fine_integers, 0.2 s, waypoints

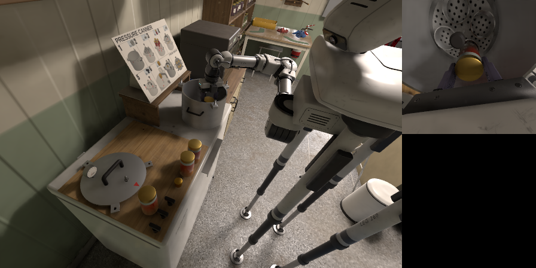R 586 -168 995, 0 0 -100, -76 -65 0, 57. Base. Camera 380 608 1528, 20 -69 -69, -93 -36 9
58590,-16848,99489,28471,-13202,62,5652,0,0,0

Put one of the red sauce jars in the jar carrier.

58484,-16917,97446,28477,-13204,65,4661,2,1,0
